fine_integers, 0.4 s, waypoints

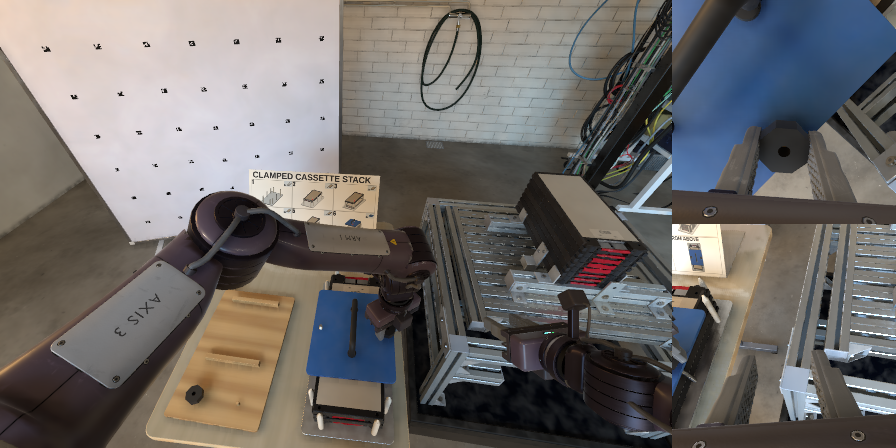R 441 -287 217, 75 16 -65, 21 -98 0, 41. L 483 -89 80, 0 0 -100, 56 -83 0, 34. Base. Camera 137 4 722, 74 6 -67, 8 -100 0
44078,-28675,21687,-27568,-2844,-12800,4124,48268,-8853,8027,30013,9201,37,3421,0,0,0

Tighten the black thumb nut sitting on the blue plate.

44120,-28718,21653,-27576,-2852,-12799,4124,48363,-8832,8032,31166,-4443,-3,0,15,-16,-2
